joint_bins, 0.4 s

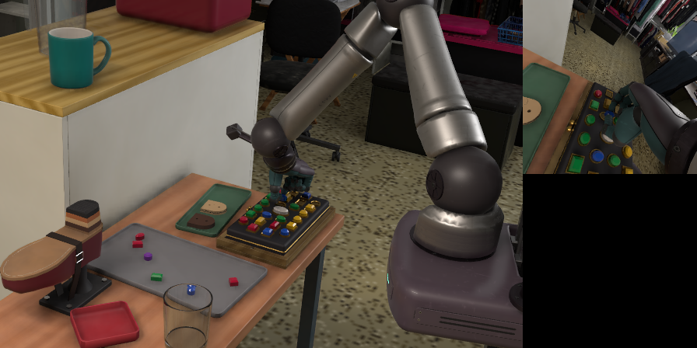R joints 60 49 38 111 88 -66 -29, 386 -333 839, 6 -13 -99, -37 -92 10, 3, tips 18 33 107, 18 58 108, 7 45 66, -10 42 59, -21 41 53. Torso joints 665. Camera 209 1179 1584, 14 -90 -41, -98 -18 8

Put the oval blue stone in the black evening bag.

126 134 125 126 124 129 132 0 128 128 128 128 128 128 128 128 128 128 128 128 128 128 128 128
